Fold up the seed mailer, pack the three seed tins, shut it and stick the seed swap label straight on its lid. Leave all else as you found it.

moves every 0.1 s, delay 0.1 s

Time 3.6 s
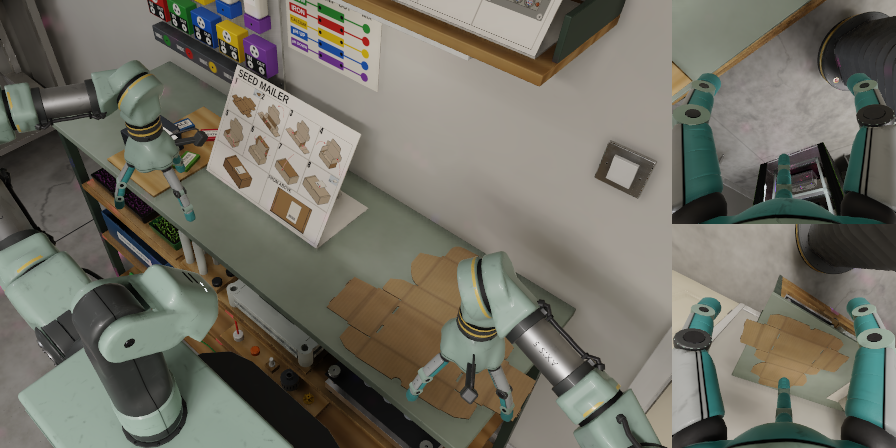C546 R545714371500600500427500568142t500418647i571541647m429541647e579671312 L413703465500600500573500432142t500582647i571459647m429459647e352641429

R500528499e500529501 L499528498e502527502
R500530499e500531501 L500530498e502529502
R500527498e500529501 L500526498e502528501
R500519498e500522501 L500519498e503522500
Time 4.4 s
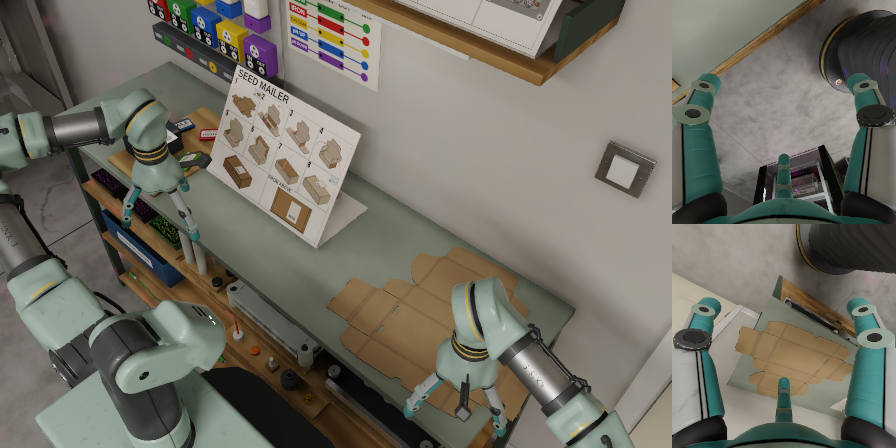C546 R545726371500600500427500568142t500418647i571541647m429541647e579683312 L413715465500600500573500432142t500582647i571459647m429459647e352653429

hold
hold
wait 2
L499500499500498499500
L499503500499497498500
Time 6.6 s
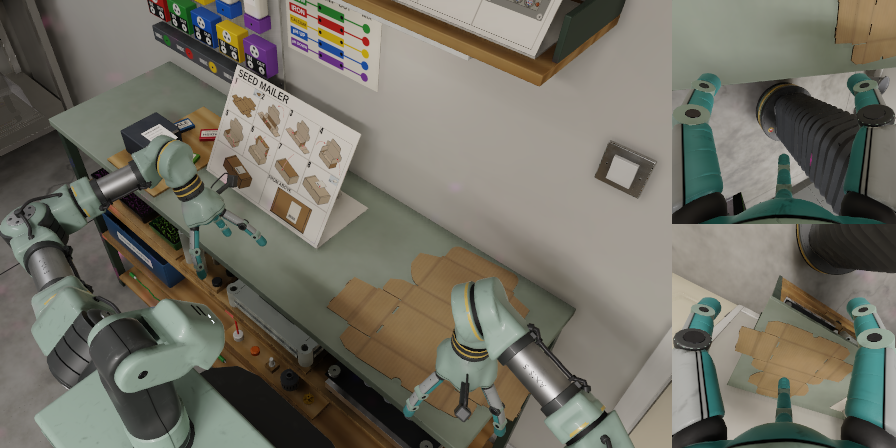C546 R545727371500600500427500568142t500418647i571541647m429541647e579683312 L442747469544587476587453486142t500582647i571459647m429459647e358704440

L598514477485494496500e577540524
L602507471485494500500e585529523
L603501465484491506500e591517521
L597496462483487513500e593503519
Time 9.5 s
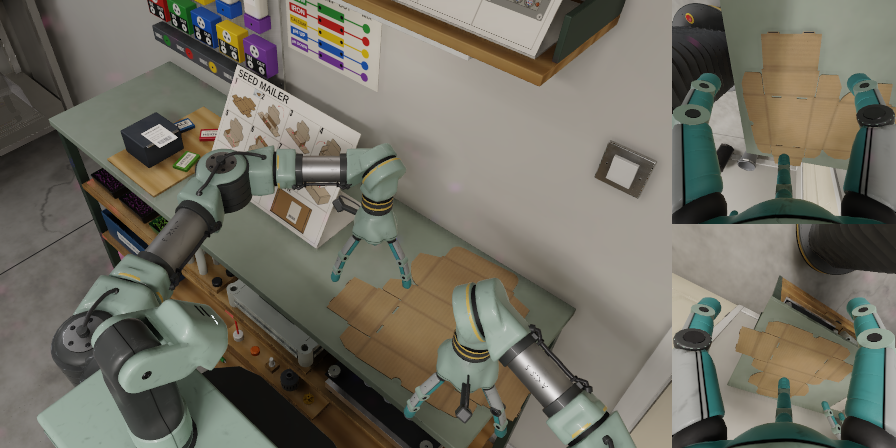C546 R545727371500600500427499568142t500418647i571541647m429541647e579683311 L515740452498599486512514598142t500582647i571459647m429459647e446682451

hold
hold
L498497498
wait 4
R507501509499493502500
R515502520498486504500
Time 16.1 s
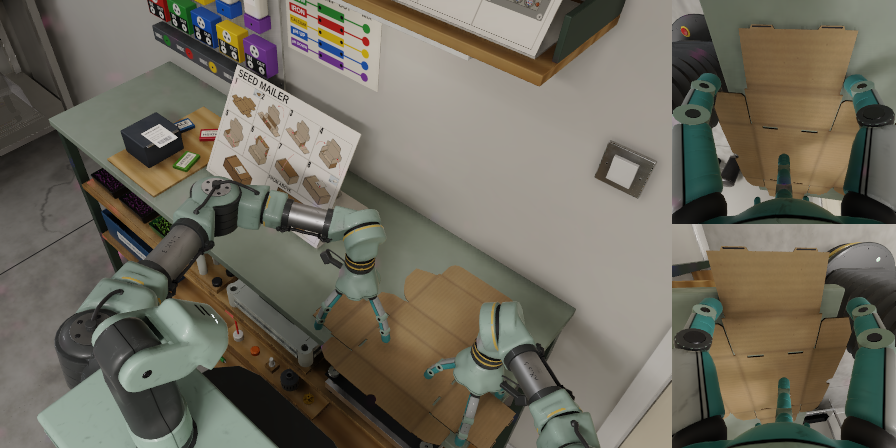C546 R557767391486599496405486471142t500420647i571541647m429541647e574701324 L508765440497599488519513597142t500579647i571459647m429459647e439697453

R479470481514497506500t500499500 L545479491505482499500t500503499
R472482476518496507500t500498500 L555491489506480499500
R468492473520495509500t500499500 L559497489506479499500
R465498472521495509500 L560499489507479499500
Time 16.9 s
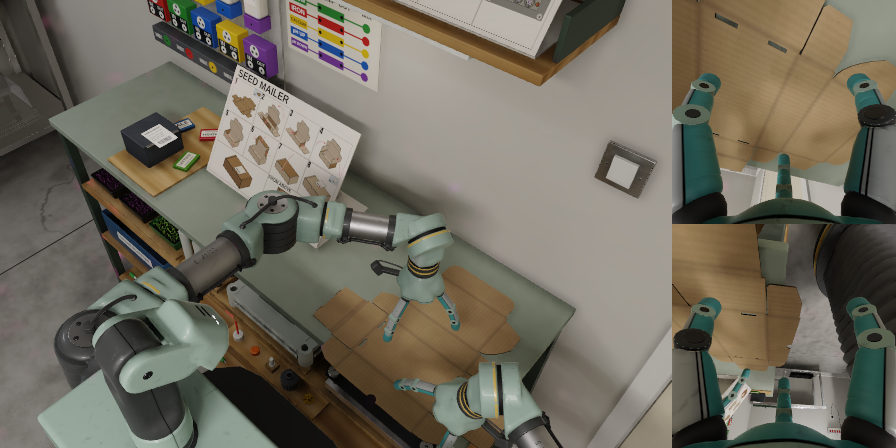C546 R538759377470589534411486457142t500418647i571541647m429541647e578711291 L543761435502600500477500597142t500582646i571459647m429459647e471695435

R462502472522495510500 L524533495
R462502473522495510500 L510531498
R462503474521496509500 L502523500501499499500
R461506476521495509500 L499517500
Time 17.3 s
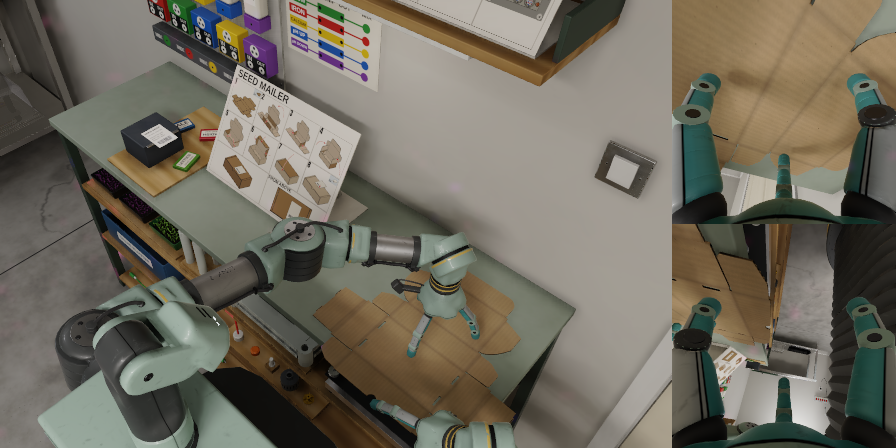C546 R526760369459575552415488450142t500418647i571541647m429541647e573718272 L549771434502600502471498596142t500582646i571459647m429459647e478701427

R461511481522495509500 L498513500
R461517488522495509500
R464523497522496509500e482523480
R466528505522495509500
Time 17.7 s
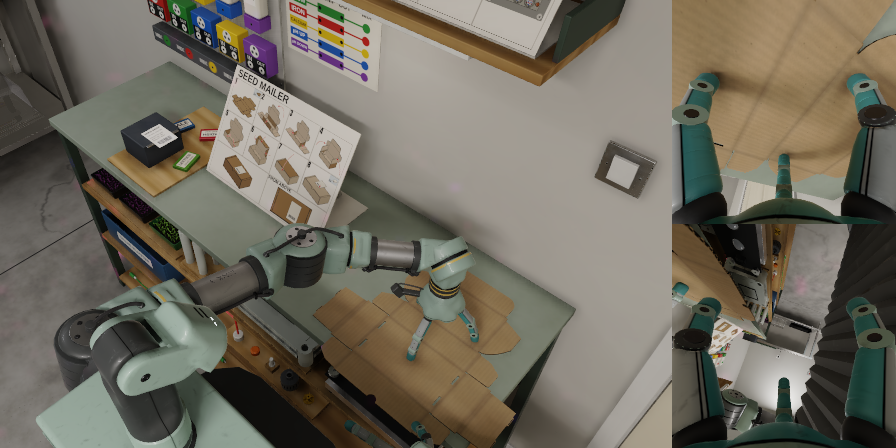C546 R515763364450559564418492443142t500418647i571541647m429541647e568722262 L549773434501600502471499596142t500582646i572458646m429459647e479702426

R471531512521496509500 L498506499
R474532516520496508500 Li498501501
R478532519516498506500e477544511
R479532520e476544514
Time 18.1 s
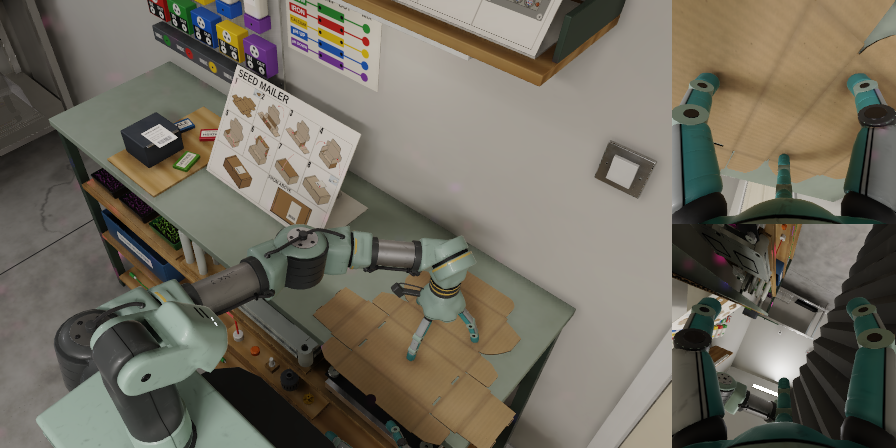C546 R506773368442538572421498438142t500418647i571541647m429541647e563731261 L549773434501600501471499596142t500582646i572458646m429459646e479702425

R483527520e480537517
R491517519e489522517
R499506517e497511516
R505500516500500500500e501505514 Li497501502
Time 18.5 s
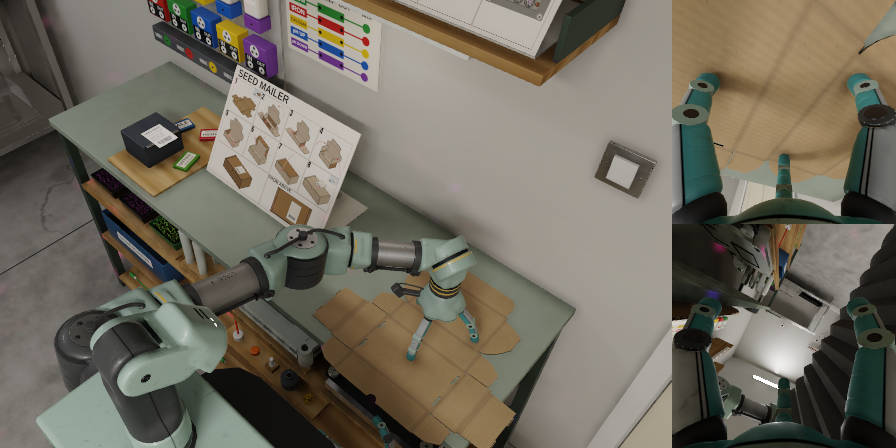C546 R501781374441533574422500438142t500418647i571541647m429541647e557743266 L549773434501600501471499596142t500582646i572459646m429459646e479703425

R506494513 Lt500500501
R504488509 Li497502502
R502481505
R501478503
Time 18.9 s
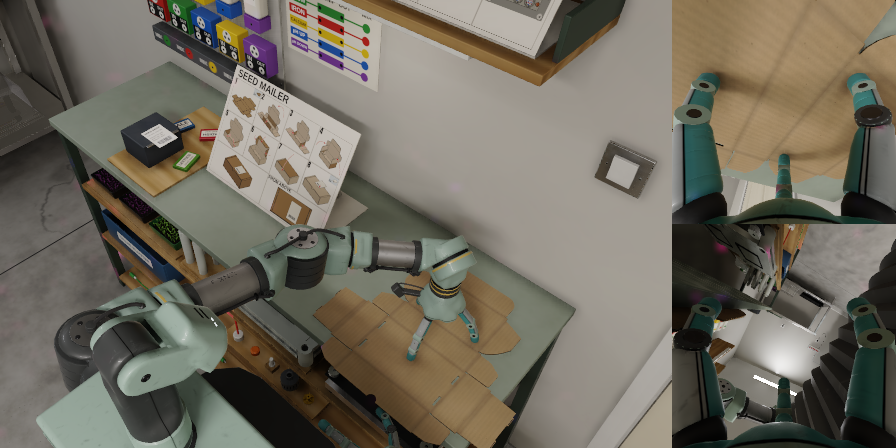C546 R503779378441532574422500438142t500418647i571541647m429541647e558743269 L549773434501600501471499596142t500582647i572459647m429459646e479702425

R503477504
R505477506 Li496502501m501500500
R506477508t500498499 Lt500499499
R508478510
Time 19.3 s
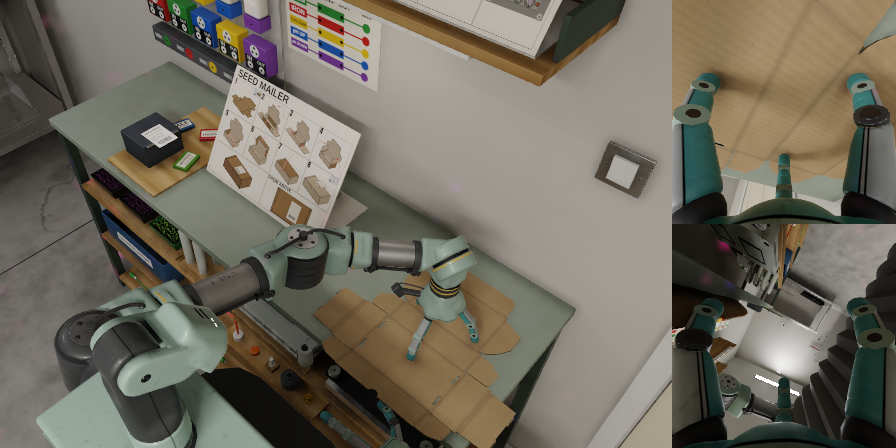C546 R504772379441532574422499438142t500421648i571541647m429541647e561740270 L549773434500600501471499596142t500582647i572459646m429459646e479702425

R509479512499500500500 Li496501502
R510479515496501501500t500495498
R511478517493503504500
R512478520489505506500t500494498 Lm501500501
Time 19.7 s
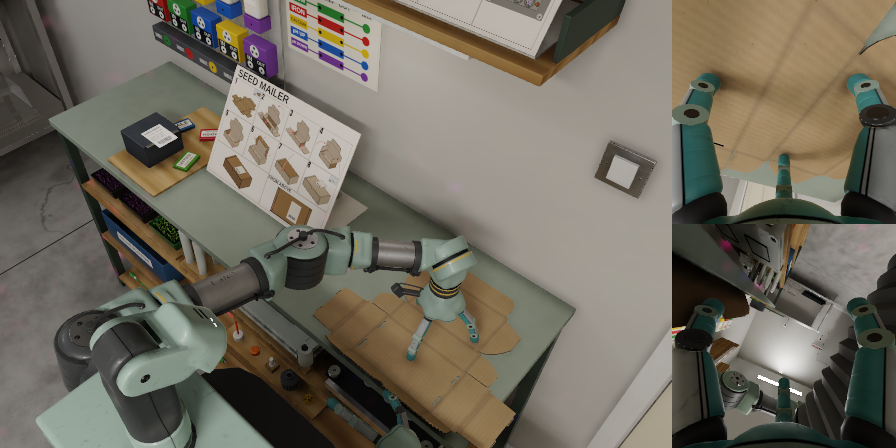C546 R507767382441533574421496439142t500421648i571541647m429541647e563739272 L549773434501600501471500596142t500582646i571459646m429459646e479703425

R512480522487506508500
R513482524486507509500t500492497 Lt500500501
R513486524485507509500
R513490523486507509500t500492496 Li496502502
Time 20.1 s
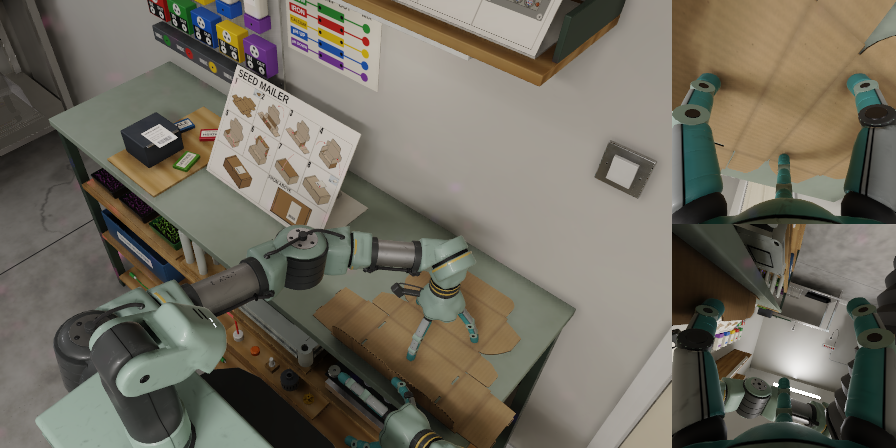C546 R511761389443539572418478447142t500421648i571541647m429541647e566736280 L549773434501600501471500596142t500582647i571459646m429459647e479703425

R512493522486507508500t500491496
R511496520488507508500
R510498518489507507500
R509500516490506506500t500491496 Lt500500499
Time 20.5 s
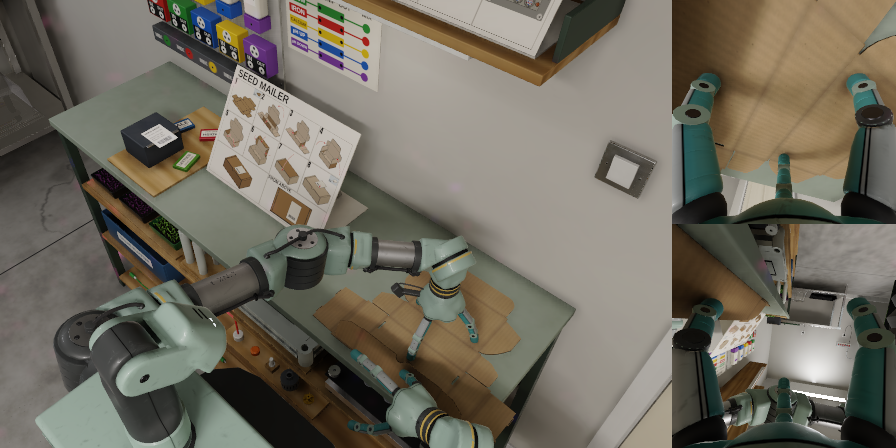C546 R514759395444544570418464457142t500420647i571541647m429541647e568735287 L549773434501600501471499596142t500582647i571459646m429459647e479703425

R507500513492505504500t500490496
hold
R503501505498501501500t500488495 Lm501500500
R502502504t500486495
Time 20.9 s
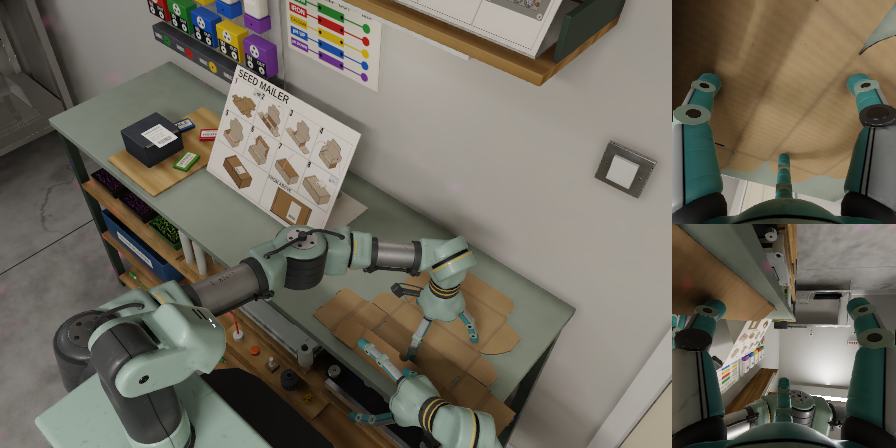C546 R516759398445547569417458463142t500423648i571541647m429541647e568734290 L549773434501600501471499596142t500582646i571459647m429459647e479703425

Rt500485494 Lt500500501
Rt500484494
Rt500483493
R500502499504498497500t500482493 Li496501502
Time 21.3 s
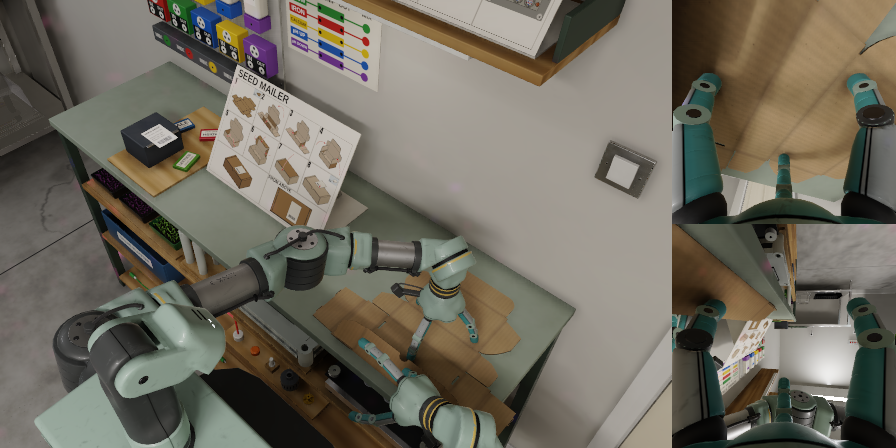C546 R516759398445546569418457463142t500422648i571541647m429541647e568734290 L549773433501600501471500596142t500582647i571459647m429459647e480703425

R498502494508495495500t500482492
R496503490511494493500t500482491e499500486
R494503487512493493500t500483491
R493504485511494493500 Lt500500499
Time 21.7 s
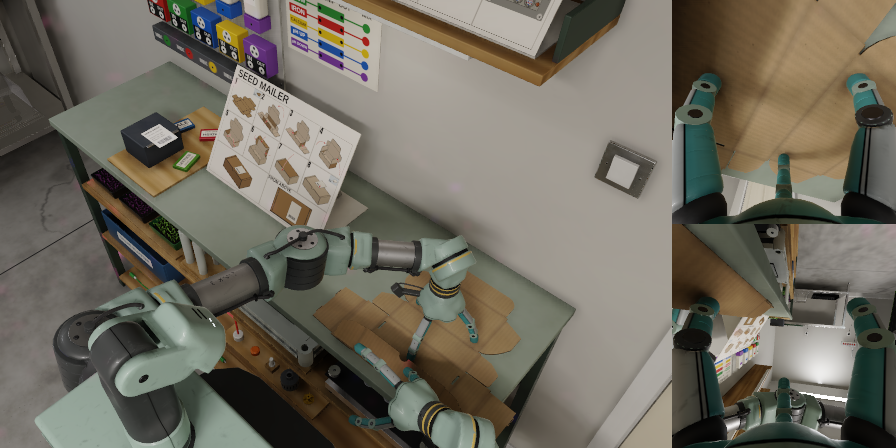C546 R515759396444544570417464456142t500415645i571541647m429541647e568734288 L549773434500600501471500596142t500582647i571459647m429459647e480703425

R492505484511494493500
R490506484510495493500t500495498
R490508484510495493500t500499500 Li496501501
R489510484510495493500t500502501 Lm500501500
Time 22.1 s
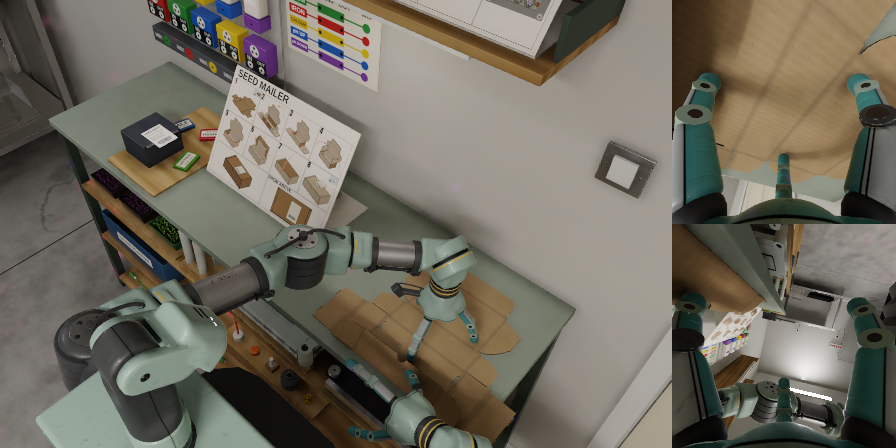C546 R512760390443539572418479447142t500407642i571541647m429541647e567735281 L549773434501600501471500596142t500582646i571459647m430459647e479702425

R491509483510495493500t500504502 L498503499
R499496474510498494500t500505503 L498486499t500500501
R511481465511501494500t500505503 L498465499502500499500
R524467459511504495500t500505502 L492446494500500500500
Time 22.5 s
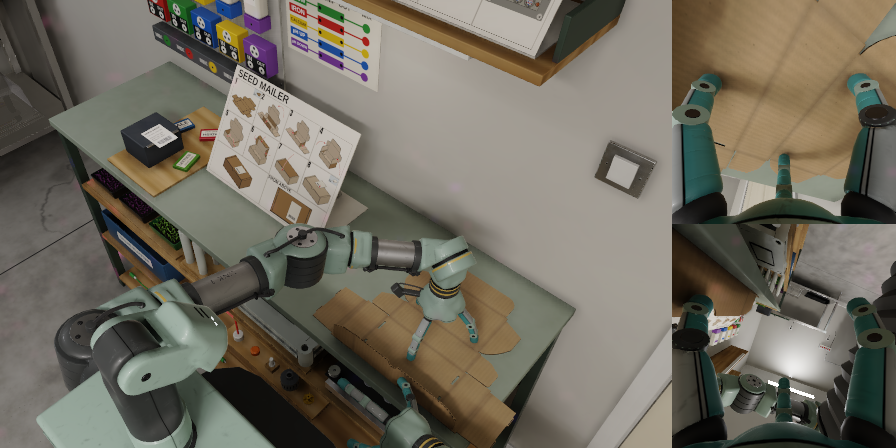C546 R512761383443535575419491443142t500413645i571541647m429541647e566734272 L549770434501600501471499596142t500582647i569460647m429459647e479701426

R533462460511505495500t500504501 L484439487497500503500i501500500
R542464474511505495500t500503501 L470452475494500505500i503499499
R551469491511505495500e496485477 L458471466493500506500e477489524
R557475507511505496500 L450487459492500507500
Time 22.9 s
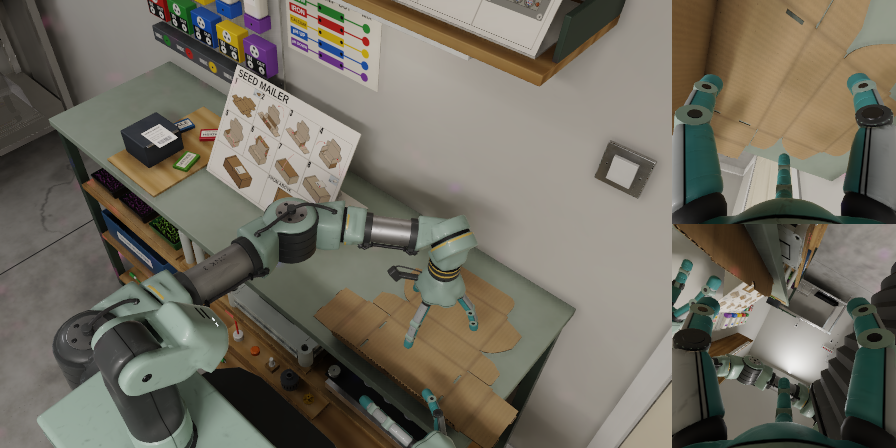C546 R523751373449530581416501446142t500417646i571541647m429541647e566725259 L544755429498600498471501596142t500582647i570459647m429459647e475692431

R560479517511506496500 L447495457493500507500
R561481521511506496500 L447502456493500507500
R561482522511506495500 L449509457493500506500
R562482521511506495500 L460527466
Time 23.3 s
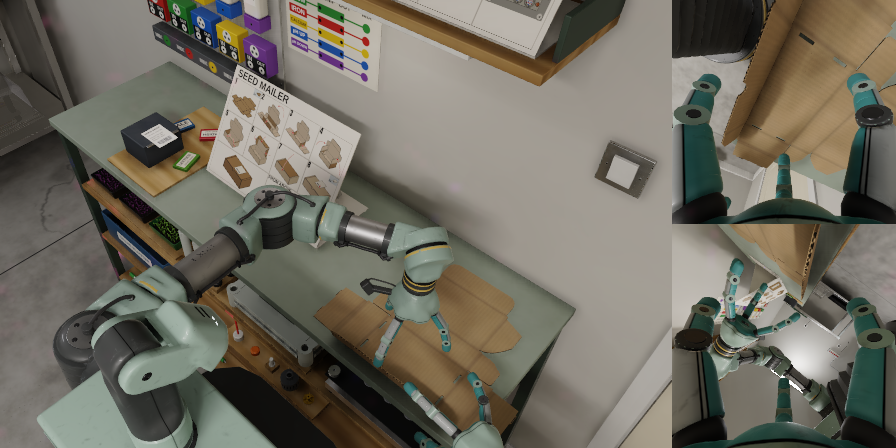C546 R542744378455522587413511452142t500418647i571541647m429541647e564726257 L528753415491599491471506595142t500582647i571459647m429459647e466692439

R561482523511506495500 L473544477
R560485526511506495500 L483548485
R558489531511506495500 L486540487499500501500
R553496538511506495500 L483523484
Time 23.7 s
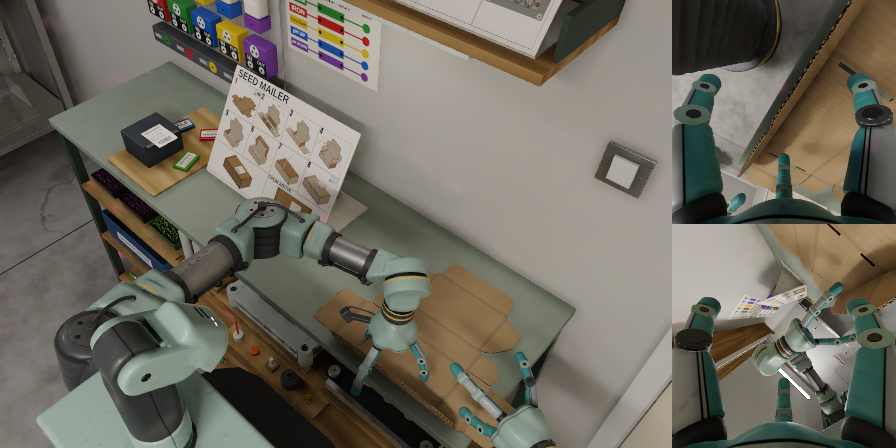C546 R563739386462514591411521459142t500418647i571541647m429541647e565731263 L519766407488599488471508595142t500582647i571459647m429459647e461702442

R547503545511506495500 L479511480
R540510551511506495500 L476503476
R534513553510506495500 L475500474
R523511541508505496500 L474499473m500499500
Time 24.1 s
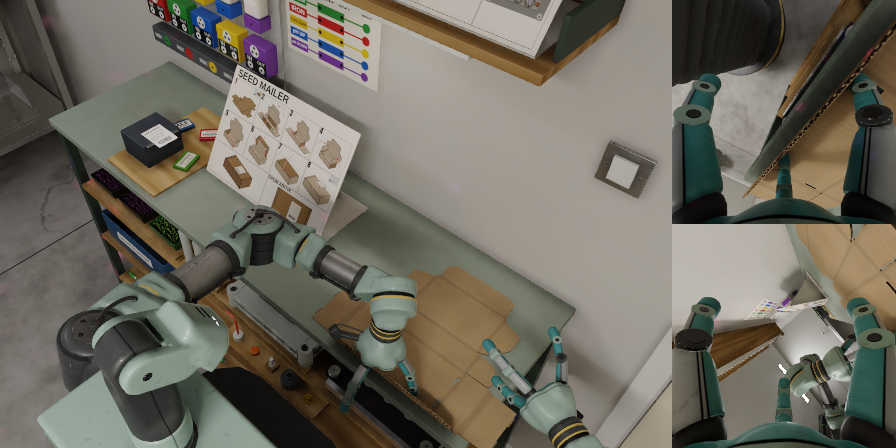C546 R580741402468503595410532469142t500418647i571541647m429541647e564740285 L512770400488599488471509595142t500582647i571459647m429460646e458708442

R512508524 L475500475
R504518509 L480504481
R500532501 L487508487
R498533499 L494509494
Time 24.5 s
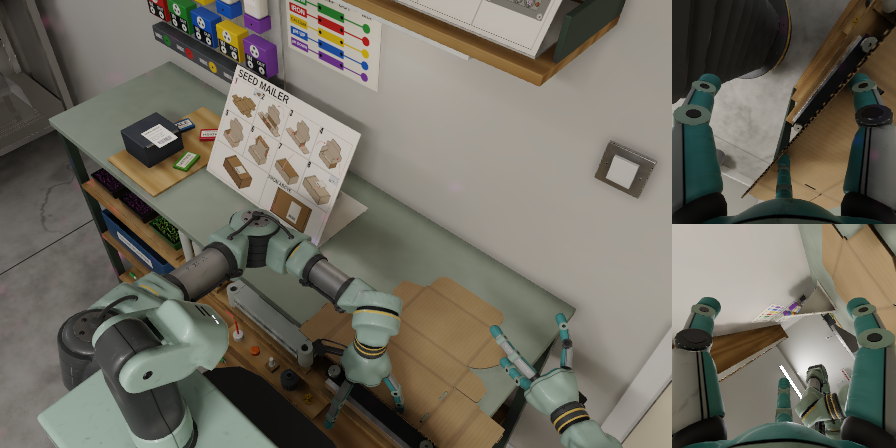C546 R584745409471500596410535473142t500418647i571541647m429541647e563742293 L506771394488599488471509595142t500583647i571459647m428459646e457710443

R498522500 L497507498t500499500
Lm502500501
Lt500498500
hold
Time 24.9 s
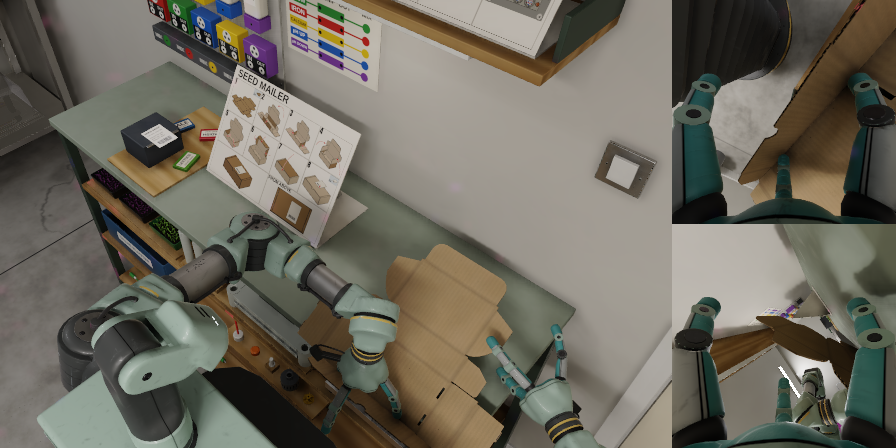C546 R584752408471500596410535473142t500418647i571541647m429541647e560746295 L505773393488599488471508595142t500583646i571459647m429458646e456711442

Lm501501501
Lm501502501
hold
R499498501
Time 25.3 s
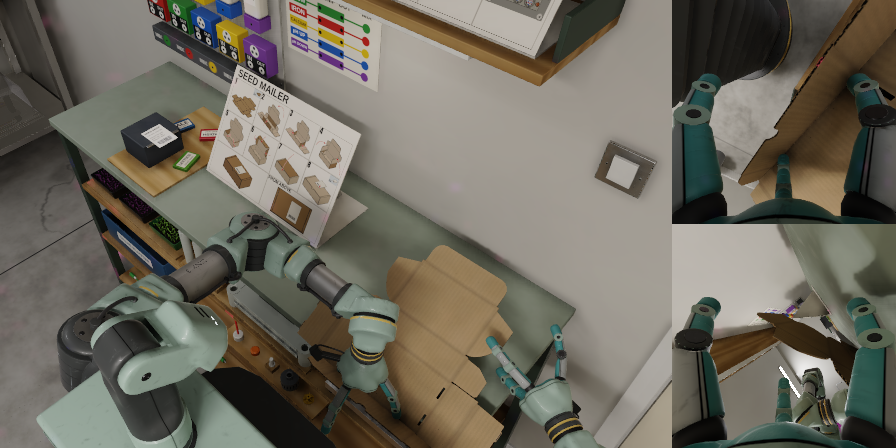C546 R583752408471500596410534473142t500418647i571541647m429541647e560746295 L505773393488599488471509595142t500582646i571459647m429458647e456712442

hold
Lt500500501
hold
Lm502502501
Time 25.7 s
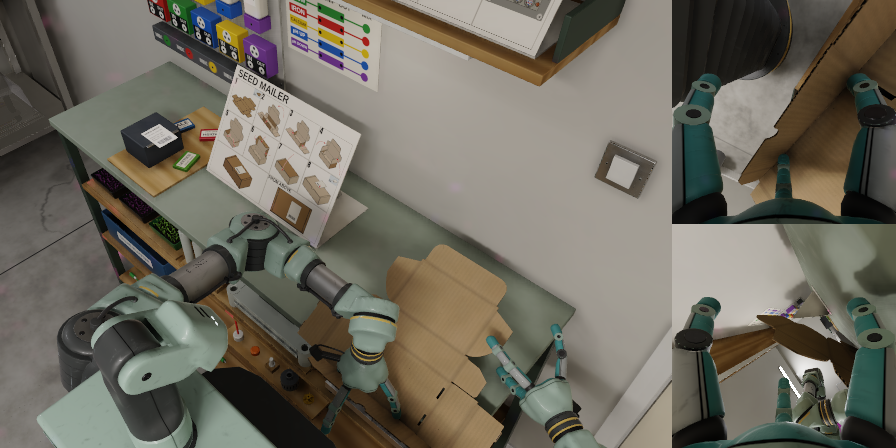C546 R584752409471500596410534473142t500418647i571541647m429541647e560746295 L505773393488599488471509595142t500582647i571459647m429458647e456712442

Lm501502500
hold
R498499504
R497502511
R493504521500501500500
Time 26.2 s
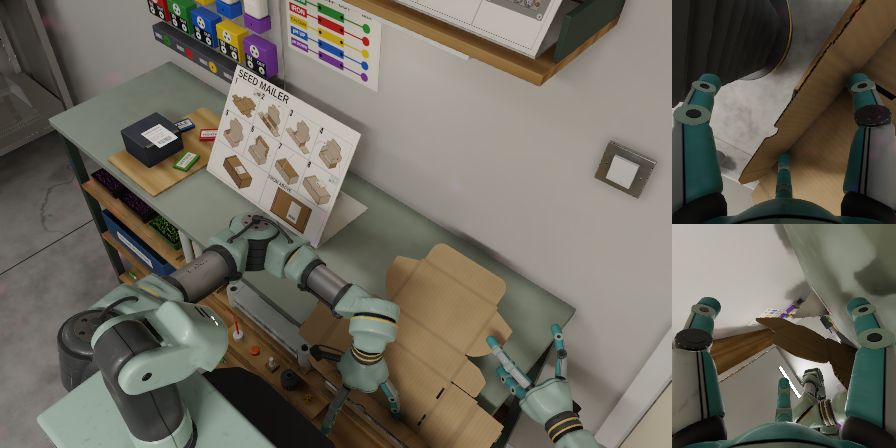C546 R584752409471500596410534473142t500418647i571541647m429541647e560746296 L505773393488599488471508595142t500582647i571459647m430460647e456712442

R486503533 Lt500500499
R483501535 L500496503502500498500
R486499526 L502488507506500494500
L503484514511500489500m499501500
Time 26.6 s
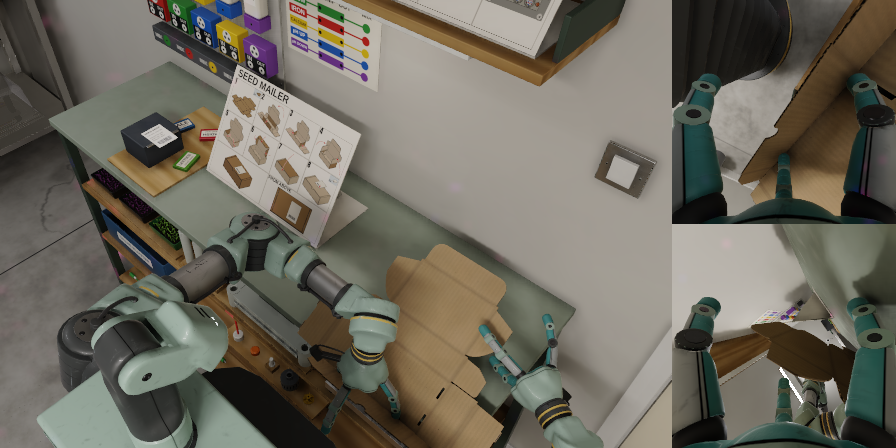C546 R581754417472499596410534474142t500418647i571541647m429541647e559747302 L505773393488599488471508595142t500582647i571459647m430459647e456711442

L502488520514500487500
R498497500 L498496525515500486500m499499500
L496503528516500485500
L494507529516500485500
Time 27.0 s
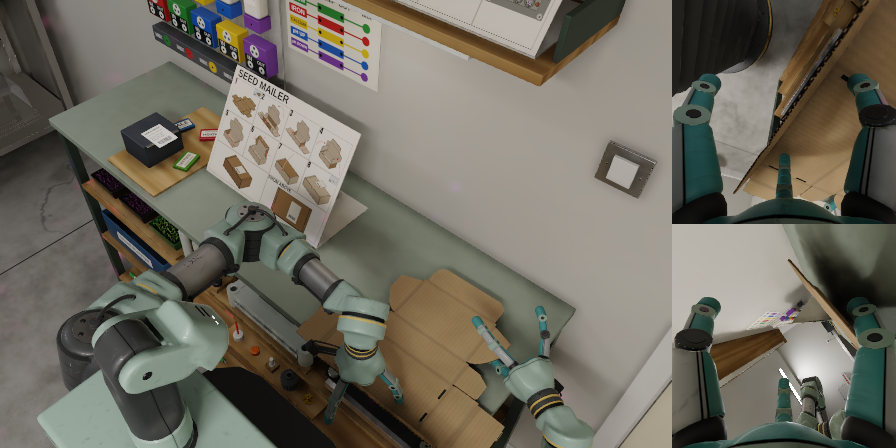C546 R579754420472500596410534474142t500418647i571541647m429541647e558747305 L507770400503600503471498596142t500582646i571459647m429460647e452707446

L494509529516500485500
L495512525513500487500e484501507
L496519516e490503504
R498498503499500501500 L498521508
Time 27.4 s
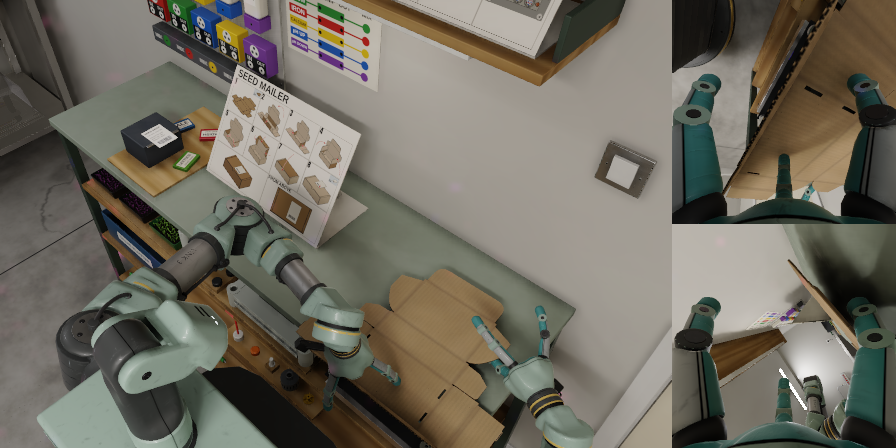C546 R579754421472500596410534474142t500418647i571541647m429541647e558747305 L506773408517597518470488595142t500582646i571459647m429459647e448706448

R495498509497500503500 L499516502
R492498516496500506500 Lt500500501
R490498520495500507500 Lm502500501
R491499521493501509500i497501501 Lt500497502m503499501
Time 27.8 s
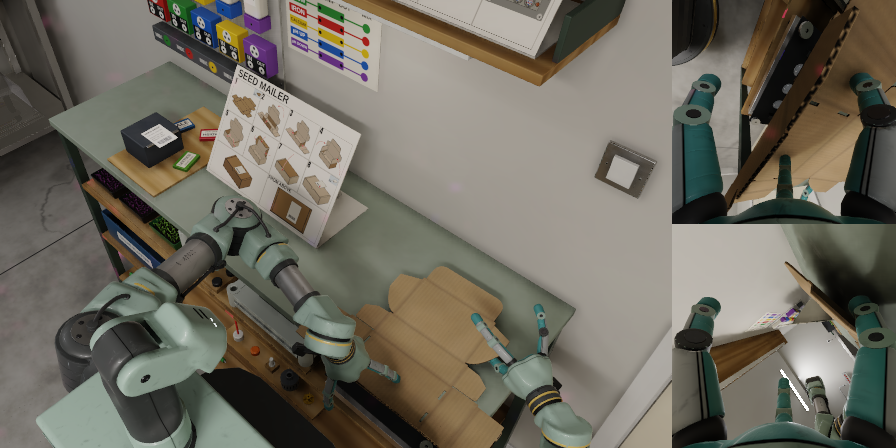C546 R578754422472501596409532473142t500418647i573540646m429541647e558746306 L506776410521595522469485594142t500584645i571459647m426460646e447707448

R496498518490502512500 Lm505497501
R501497514488504514500i496501501 Lt500496502m505497501
R505496512487505516500 Lt500495502m506497501
R507496511486505516500i496500502 Lm507497502
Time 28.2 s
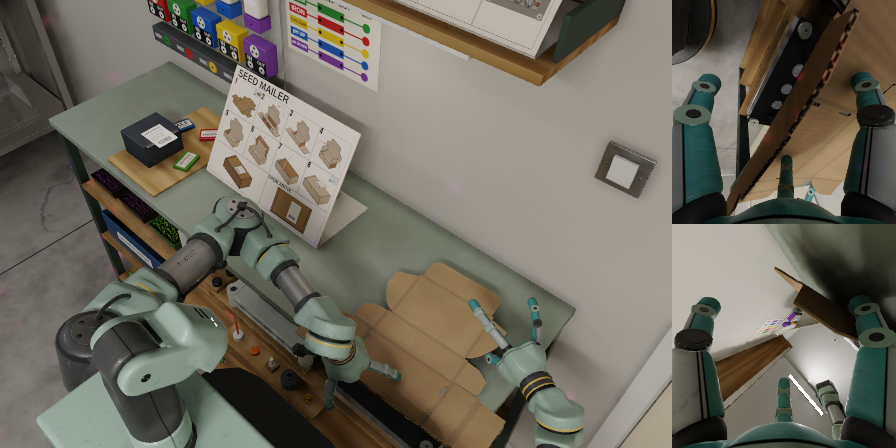C546 R578754428473508596405516472142t500418647i573541646m429541647e561742310 L506777411521595524468484593142t500585646i571459647m425462646e448707448

R507496511486505516500i496501502 Lt500494502m508496502
R508496510486506516500i495500502 L497505499
R508496510486506516500i494500502 Lt500494502m510496502
R508495509486506517500 Lt500493502m511496503
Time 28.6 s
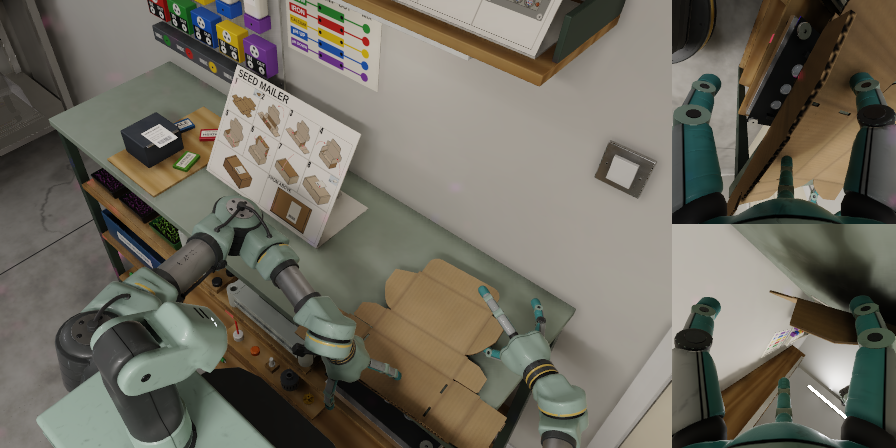C546 R580754432476518596403496477142t500418647i573541646m429541647e565736312 L506776411521595524468484593142t500584646i571459647m424461645e448707448

R508494507486506517500i494500502 Lm512496503
R507494504486506517500 Lt500492503m513495504
R506493502486506517500i494500502 Lm514495504
R506493501486506518500 Lm515495504
